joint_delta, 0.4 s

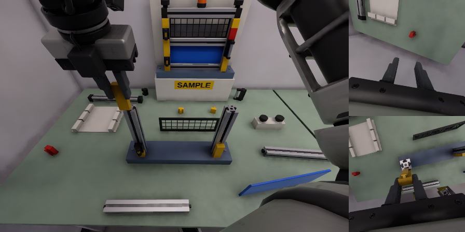R joints 119 15 -90 101 -72 95 109, 379 -11 313, 19 -8 -98, -39 -92 -1, 25. L joints 112 70 -101 107 -95 78 -75, 487 340 244, 40 0 -92, -84 39 -37, 37. Torso joints 402. Base. Head -22 45. Camera 115 -31 478, 65 -27 -71, -38 -92 0

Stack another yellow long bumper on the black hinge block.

R482498484516482484513475 B500500500
